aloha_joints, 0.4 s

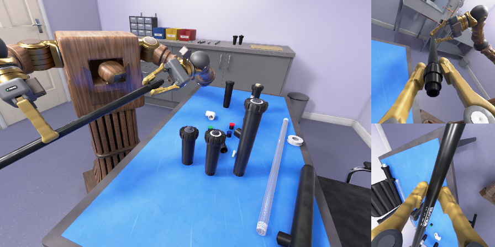R joints 80 53 119 105 78 78 132, 554 -225 179, 50 30 -81, -85 -3 -53, 20. L joints 62 40 134 102 -69 -51 -170, 509 42 237, 17 -96 -23, -65 -29 70, 22. Torso joints 244. Camera 999 -163 418, -72 49 -50, 54 84 4
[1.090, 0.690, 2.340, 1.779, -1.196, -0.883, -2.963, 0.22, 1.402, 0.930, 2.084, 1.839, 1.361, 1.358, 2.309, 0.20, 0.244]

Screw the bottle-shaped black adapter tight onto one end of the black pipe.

[1.090, 0.685, 2.345, 1.773, -1.195, -0.889, -2.969, 0.44, 1.404, 0.929, 2.083, 1.839, 1.360, 1.362, 2.311, 0.00, 0.244]
